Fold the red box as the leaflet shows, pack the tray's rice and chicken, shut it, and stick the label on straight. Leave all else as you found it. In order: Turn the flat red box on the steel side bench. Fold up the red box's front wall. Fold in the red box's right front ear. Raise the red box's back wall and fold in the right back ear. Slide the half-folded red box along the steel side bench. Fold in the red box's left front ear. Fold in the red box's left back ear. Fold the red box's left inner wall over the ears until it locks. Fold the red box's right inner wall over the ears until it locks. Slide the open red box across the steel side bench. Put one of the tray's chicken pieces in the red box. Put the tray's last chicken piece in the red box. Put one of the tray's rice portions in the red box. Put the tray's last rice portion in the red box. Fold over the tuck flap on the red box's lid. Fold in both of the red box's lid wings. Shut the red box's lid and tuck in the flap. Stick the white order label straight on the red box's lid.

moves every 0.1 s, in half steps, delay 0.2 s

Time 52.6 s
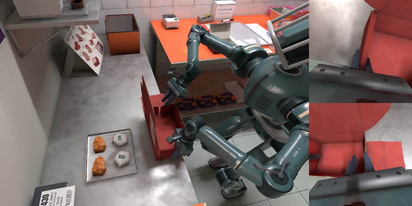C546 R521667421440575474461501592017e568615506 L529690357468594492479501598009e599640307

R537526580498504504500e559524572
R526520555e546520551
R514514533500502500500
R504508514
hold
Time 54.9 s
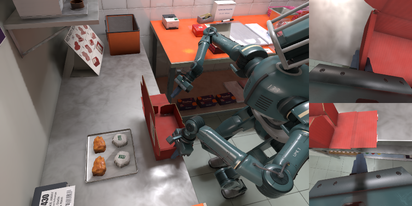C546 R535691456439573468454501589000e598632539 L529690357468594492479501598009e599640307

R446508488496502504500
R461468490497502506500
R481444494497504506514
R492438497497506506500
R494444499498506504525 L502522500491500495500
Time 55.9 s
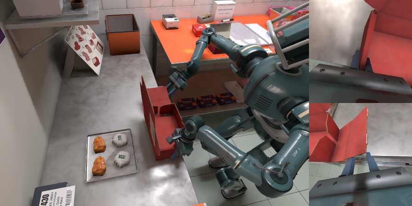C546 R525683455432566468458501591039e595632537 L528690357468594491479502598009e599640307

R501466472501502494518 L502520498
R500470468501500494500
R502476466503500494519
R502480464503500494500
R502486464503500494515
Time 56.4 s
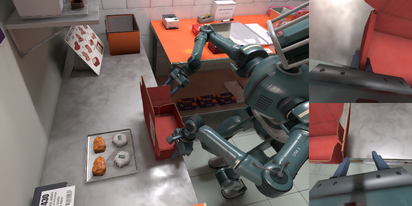C546 R525674448435570470459501591067e589626533 L528690357468594491479502598009e599640307

R502490466
R503494470502500496500e477480476
R500498482
hold
hold
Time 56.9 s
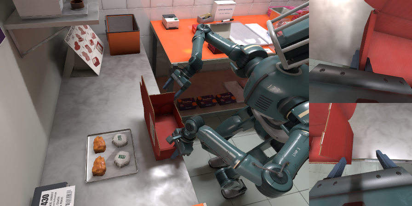C546 R527670439439574472459500591090e581622526 L528690357468594491479502598009e599640307

hold
R495488493502504496500
R490476483503508494500
R487468471507512487500
R485468461510514479500
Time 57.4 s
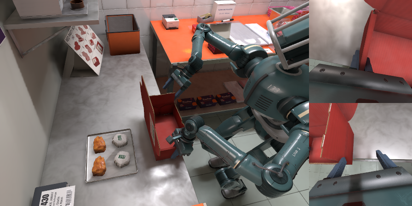C546 R526668438440575474461501592090e580620524 L528690357468594491479502598009e599640307

R490478447509516473500
R493498438509516471494
R495522440507514471500
R492540451505514473490
R484550462505512475500
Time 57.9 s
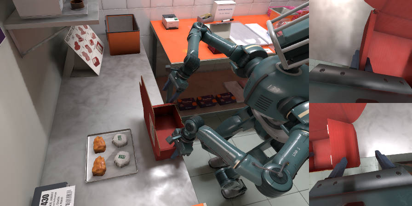C546 R524664426455589488473499596083e569612507 L528690357468594491478502598009e598640307

R476556470506508479490
R473560479504504481500
R470560487504502481486
R469560493503500488500e486526467
R472560499503500494483
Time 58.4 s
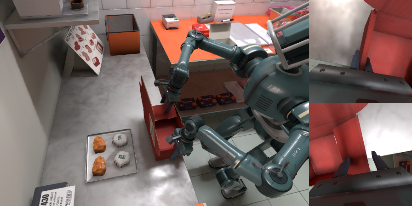C546 R520677418475597494479500598061e561616491 L528690357468594491478502598009e598640307

R478552505
R485538508500500500482
R489524509
R493514509500500502469
R491514511
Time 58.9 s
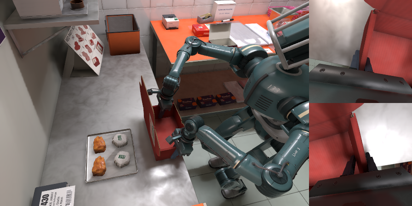C546 R514689418480598495479501598029e559623486 L528690357468594491478502598009e598640307

R491514513
R491514513504502504500
R491514513
R491514511
hold
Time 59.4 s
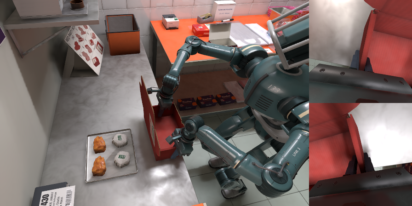C546 R514688419479597492479503598020e559623488 L528690357468594491478502598009e598640307

hold
hold
hold
R494518499499502508497
R492524499496502517500
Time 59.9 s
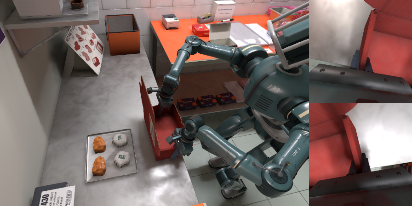C546 R514689420478597495479501598009e560623488 L528690357468594491478502598009e598640307

R492530499497502523500
R494534499496502521508
R498534500497502512500
hold
hold
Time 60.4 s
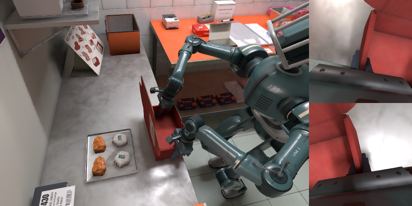C546 R512690420465593492479501598010e560623491 L528690357468594491478502598009e598640307

R502522500500504504490 L498518498494504497500
R504518502500506502500 L496514498496506496500
R506514501500508500500 L492510497498508496500
R508508503502510500500 L490504497500510498500
R508504503502508498500 L490500497500508498500
R506502503502506498500 L492498499502506498500
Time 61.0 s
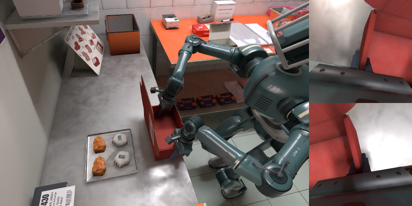C546 R513690420465594493481501598009e560623491 L527690357468595492481501598009e598640307

R504500504502504498500 L496498500502504498500
hold
L500498500
hold
hold
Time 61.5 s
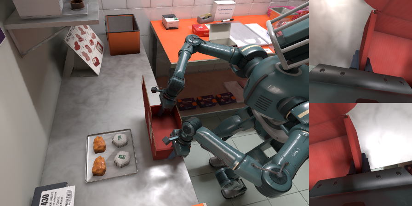C546 R514690420466594495486500599009e560623491 L526690356469595495485500599009e598640307

hold
B501498495
B503493482
B505485464
B507479449
B508476440
B508476439
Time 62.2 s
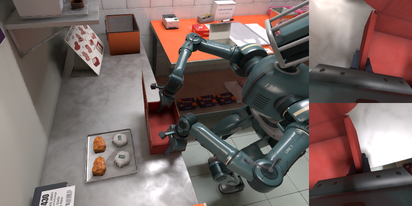C546 R513690431466594497491500600009e563623499 L521690366469595497491500600009e591640314

B507478447
B506484461
B503492479
B505498493
B515501498
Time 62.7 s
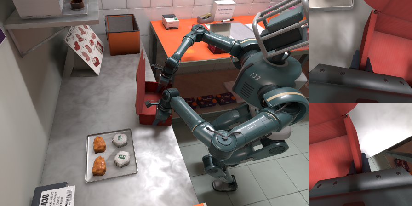C546 R513690471466594503511501599009e575623527 L508690406468595503510501599009e566640340

B531501496
B545500492
B554499490
B557499490
B556499490
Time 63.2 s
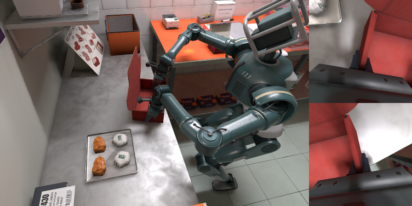C546 R502690475466594504514500599009e566623530 L496690410469595504513500599009e552640343

B551499491
B539499493
B526500496
hold
hold
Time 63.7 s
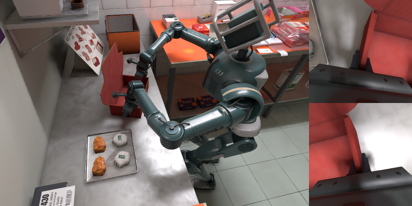C546 R477690482466594505517500599009e542622536 L469690418469595505516500599009e521640349

hold
hold
hold
hold
R500500500500500500521 L500500500500500500521
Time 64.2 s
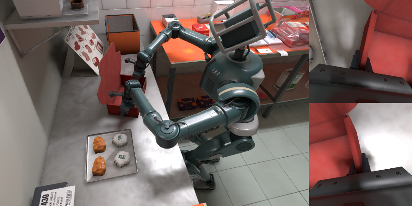C546 R474690483466594506517500598009e540623536 L465690419469595505517500599009e519640350

hold
hold
hold
hold
hold
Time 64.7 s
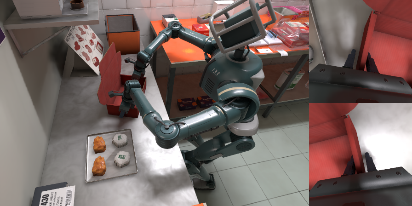C546 R474690483466594505517500598030e540623536 L465690419469595505517500599030e519640350

R500498500 L500498500
R502482500 L500486500
R504462500500500500503 L502466500500500500503
R506430499 L504436500
R508404499500500500504 L504414498500500500505
R509392505500496502500 L503404488500504500500
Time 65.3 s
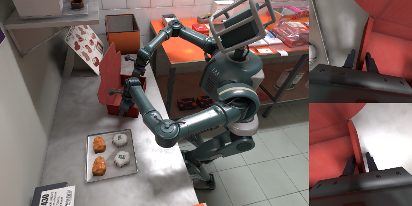C546 R474684483467594505517500599033e540621536 L465685419469595505517500599033e519638350

R507398511500488502507 L501412472498512498511
R504410520499468506500 L495442440495536493500
R503420528497448508506 L489476409493558489514
R502428532497438510500e548494549 L479502392490568487500
R500428534495434513507 L469514389490570487513
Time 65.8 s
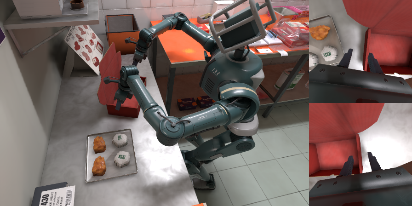C546 R476658486463593499500502600047e546611541 L465664409473596508535502594052e520629345

R498432532495434513500 L458526396491568489500
R493438531495436513503 L448534401491564489510
R482450520493438513500 L444538414493558491500
R471458511487438512500 L445536424493552491503
R460472501481438512500 L459528444493538495500
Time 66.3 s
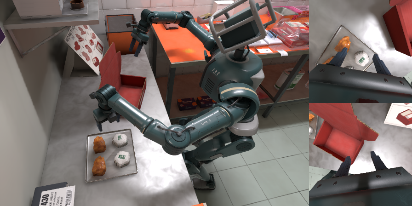C546 R476639495460587471444502583059e556612551 L454670381490599512582501557078e525631338

R451482494477440513500 L474516467496524498500
R448490490477444511500 L488508485
R448492488479450510500 L495502494498504500500
R454496489483458510500
R465496494487468508500
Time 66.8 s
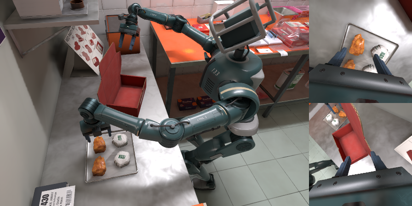C546 R464633495477575438409505541059e547618544 L446675371496599510594500535080e520631345

R471498497491476505500 L500500502
R482498498493482505500
hold
R496500502
hold
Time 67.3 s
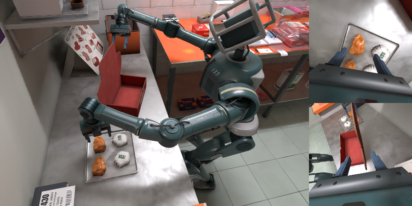C546 R457633493490567426401503516059e534617524 L446675371496599510594500534080e520631345

hold
R500500500
hold
hold
hold
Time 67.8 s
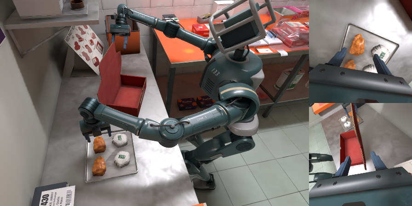C546 R457633493490567426401502516059e533617523 L446675371496599510594500534080e520631345

hold
R502498500
R504498500
hold
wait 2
L493504493506500501497
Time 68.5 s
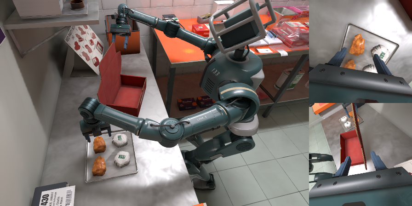C546 R457632493490567426401502516059e534617524 L446675371496599510594500534080e520631345

L486510487513500505500
L485528490515500504497
L487542495510500503500
L491550505506500501500
L495550509502500502497
